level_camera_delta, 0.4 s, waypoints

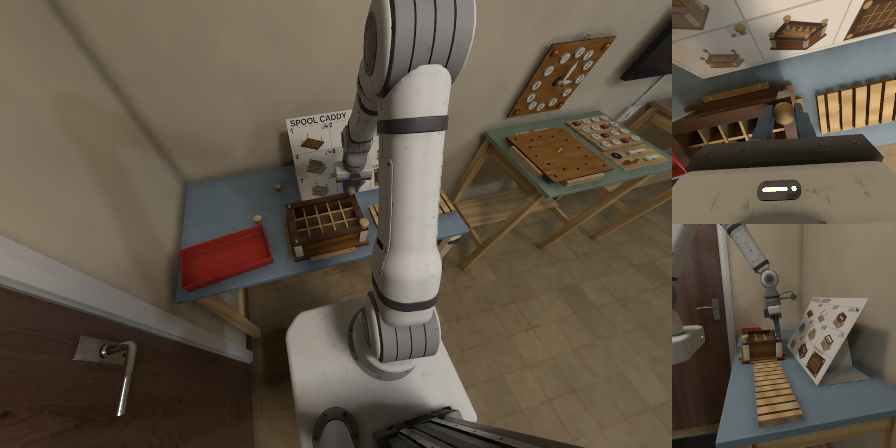R 51 620 568, -1 99 13, 99 0 13, 28. Base. Camera 738, 0 83 56, 100 0 0

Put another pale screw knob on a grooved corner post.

R500496500500500500472
